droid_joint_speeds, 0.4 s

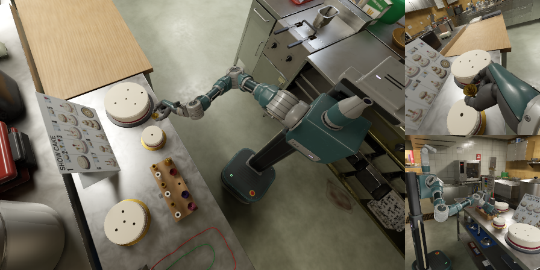R joints -41 53 42 119 6 -75 138, 376 -616 985, 74 -31 -59, -39 -92 -1, 17, tips 15 25 124, 15 69 125, 7 44 68, -10 41 60, -21 40 55. Torso joints 708. Base. Camera 619 -181 1822, -35 -21 -91, -65 75 8

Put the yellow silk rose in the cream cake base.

[0.05, 0.05, 0.23, -0.54, 0.07, 0.10, -0.07, 0.97, 0.000, 0.000, 0.000, 0.000, 0.000, 0.000, 0.000, 0.000, 0.000, 0.000, 0.000, 0.000, 0.000, 0.000, 0.000, 0.001, 0.000, 0.000, 0.000]
